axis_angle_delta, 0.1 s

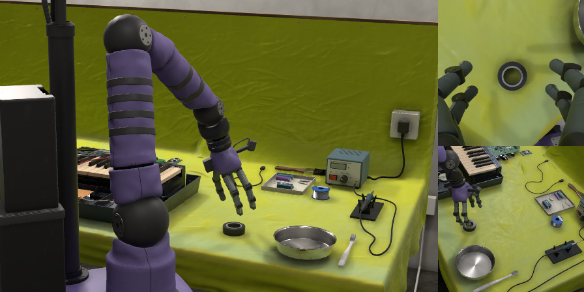R 389 244 86, 32 -1 -95, -3 -100 0, 95, tips 19 -56 147, 18 56 147, -18 55 146, -18 -55 147. Camera -346 -1315 672, 39 89 -25, 92 -40 2

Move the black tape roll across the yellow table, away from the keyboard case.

position: -1.0 0.0 4.1; rotation: -0.72 0.25 -0.64 0.2; gripper: 9.6; thumb: 0.0 0.0 0.0; index: 0.0 0.0 0.0; middle: 0.0 0.0 0.0; ring: 0.0 0.0 0.1
